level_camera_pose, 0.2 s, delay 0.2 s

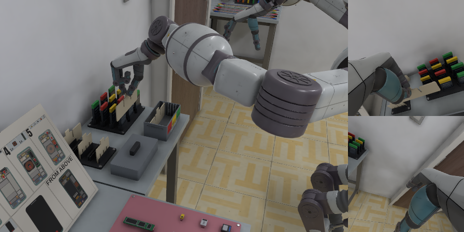R 298 498 1384, 0 100 0, -83 0 55, 119, tips 21 -14 152, 30 130 154, 6 130 155. L -138 547 1025, -8 100 1, 99 8 -14, 0, tips 22 -48 153, 25 -66 155, 9 -55 79. Base. Camera 738, 2 53 85, 100 -4 0
R574624596500600500417500555119t500500500i500500500m500500500 L465637506492600501599508486000t500500500i500500500m500500500 B500500500

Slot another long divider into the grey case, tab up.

L487637519493600501599507487000t501493498i501508497
